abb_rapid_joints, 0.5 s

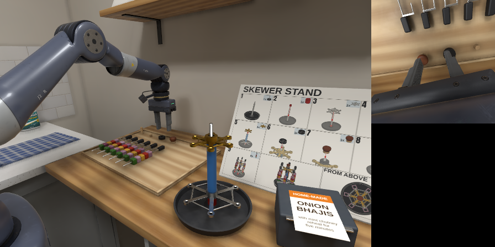R joints -11 64 39 0 78 5, 683 124 994, 0 -1 -100, -11 99 -1, 46. Torso joints 579. Base. Camera 103 -505 1272, 72 63 -30, 64 -76 -5
MoveAbsJ [-11.4,63.8,38.8,-0.4,77.6,4.9], vmax, fine, tool0;
g_MoveTo 45.7;
Set_torso [579.0];
Set_base [0.0,0.0,0.0];

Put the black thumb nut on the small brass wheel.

MoveAbsJ [-14.1,71.5,28.3,-0.1,80.2,-2.3], vmax, fine, tool0;
Set_base [0.1,0.2,0.0];
